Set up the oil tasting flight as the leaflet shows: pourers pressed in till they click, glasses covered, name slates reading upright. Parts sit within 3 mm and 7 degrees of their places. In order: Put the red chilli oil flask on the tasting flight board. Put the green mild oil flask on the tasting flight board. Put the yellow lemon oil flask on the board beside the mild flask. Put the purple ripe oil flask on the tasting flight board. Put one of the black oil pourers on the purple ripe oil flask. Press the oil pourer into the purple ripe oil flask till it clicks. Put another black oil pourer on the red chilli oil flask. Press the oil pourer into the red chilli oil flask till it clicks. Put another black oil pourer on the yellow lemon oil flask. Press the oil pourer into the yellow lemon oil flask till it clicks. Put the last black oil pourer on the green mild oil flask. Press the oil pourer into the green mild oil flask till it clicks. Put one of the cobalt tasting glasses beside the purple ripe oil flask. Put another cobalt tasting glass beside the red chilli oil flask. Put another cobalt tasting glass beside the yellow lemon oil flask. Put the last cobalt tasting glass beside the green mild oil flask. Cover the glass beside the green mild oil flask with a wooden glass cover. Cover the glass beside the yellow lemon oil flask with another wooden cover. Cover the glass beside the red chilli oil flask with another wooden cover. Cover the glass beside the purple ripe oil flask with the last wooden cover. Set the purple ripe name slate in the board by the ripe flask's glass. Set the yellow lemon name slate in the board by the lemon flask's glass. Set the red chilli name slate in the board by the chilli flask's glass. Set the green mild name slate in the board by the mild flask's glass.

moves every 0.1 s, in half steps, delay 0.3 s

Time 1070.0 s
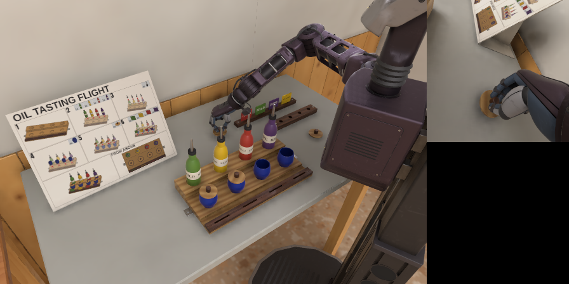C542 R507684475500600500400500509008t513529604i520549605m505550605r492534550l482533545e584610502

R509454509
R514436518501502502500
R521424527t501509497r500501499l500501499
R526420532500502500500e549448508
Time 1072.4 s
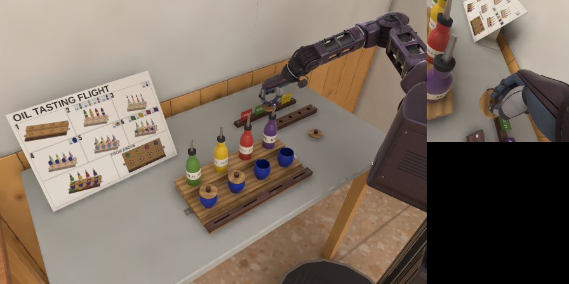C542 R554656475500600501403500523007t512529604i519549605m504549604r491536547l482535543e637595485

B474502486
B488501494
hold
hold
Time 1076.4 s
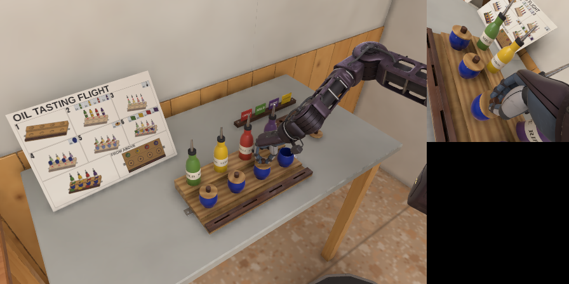C542 R540670420499600500407499538007t512529604i520549605m506550605r491536547l482535543e611604453

hold
Rt501508498i499496499m500496499
Rt500503500i500498500m500499500
Rt500499500i500501500m500501500
Rt500497500i500503500m500503500
R499500498t500495500i500505500m500505500
R499490498t500492500i500508500m500507500r500500503l500500502
R500480497t500492500r500499503l500499503
R506464498500502500500t501495500r500498506l500498505e504472502
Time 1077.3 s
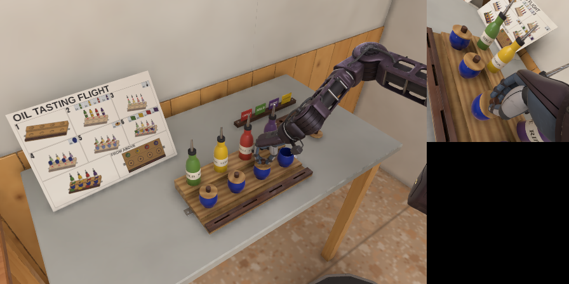C542 R540670420499600500407499538010t512528604i520550605m505551605r491536547l482535543e611605453

R517454502t501499500r500499503l500499503e512462505
R543448509500504500500r500500503l500500503
R574452517500506500500r500500502l501500501
R592462528500508500500l501500501
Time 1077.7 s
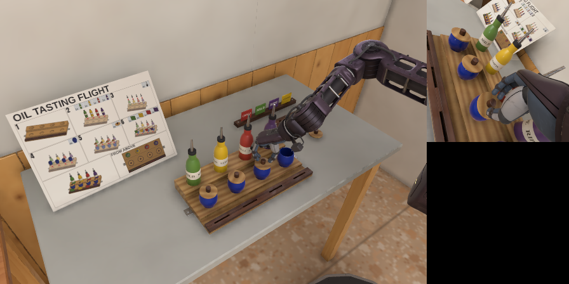C542 R540667420499600500408499538025t512520604i520558605m505558605r491535551l482534546e612602454

R600476537500510497500r500500502l501500501e586480538
R599488545500512497500l500500501e594486536
R598498554500512497500r500500501l500500501e605496533
R592506562500512500500e614506528
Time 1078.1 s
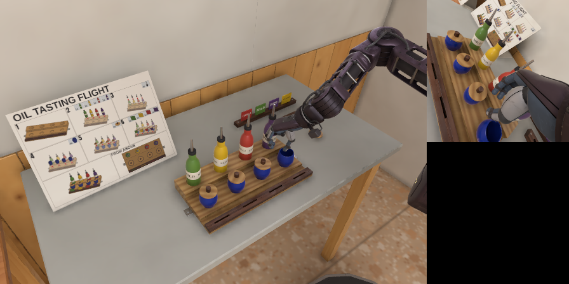C542 R553657424498600500409499542025t513520604i520558605m505558605r491534554l482533549e623595459

R587512568500512500500
R579516575500512497500
R572522581500512497500
R563526586500512497500
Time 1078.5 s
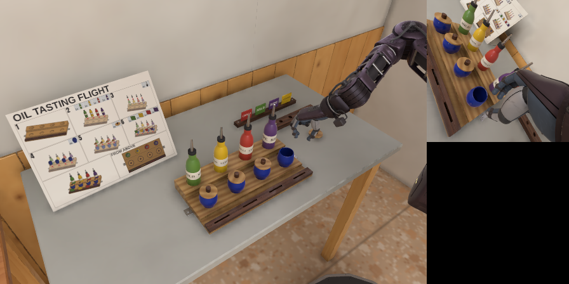C542 R572657435499600500413499549025t513520604i520558605m505558605r491534555l482533550e643594466

R555532589502512499500e588520490
R548540590502510499500e574516489
R539544589500510500500
R529552580500508500500
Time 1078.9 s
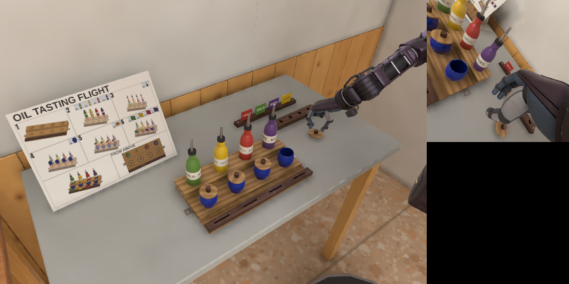C542 R587661451499600500417500556025t513520604i520558605m505558605r491534555l482533550e666599467

R520558566502508499500
R512556540
R505546516
R501526502501502502500
